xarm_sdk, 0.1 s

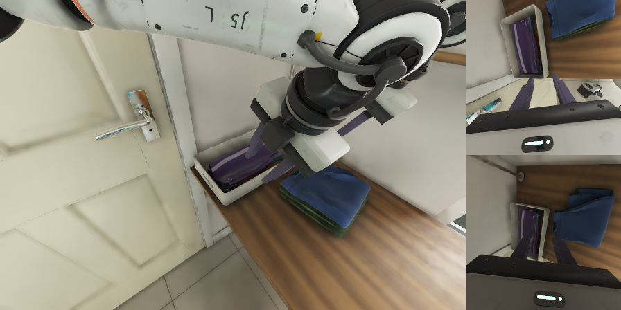R 525 -221 214, 31 29 -91, -75 -51 -42, 50. L 408 -56 213, 37 19 -91, -73 -54 -42, 50. Base. Head 0 42. Camera 154 0 469, 74 0 -67, 0 -100 0
right.set_servo_cartesian([525.0, -220.6, 214.1, -155.4, 3.4, -54.1])
right.set_gripper_position(332)
left.set_servo_cartesian([408.1, -55.6, 212.5, -155.4, -3.4, -55.4])
left.set_gripper_position(335)
base.move(0.0, 0.0, 0.0)
head.move(0.0, 42.0)

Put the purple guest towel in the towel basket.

right.set_servo_cartesian([517.8, -229.7, 233.0, -154.3, 3.2, -54.0])
right.set_gripper_position(451)
left.set_servo_cartesian([398.0, -59.7, 231.5, -154.7, -3.3, -55.4])
left.set_gripper_position(454)
base.move(-0.2, 0.0, 0.0)
head.move(-0.1, 42.0)
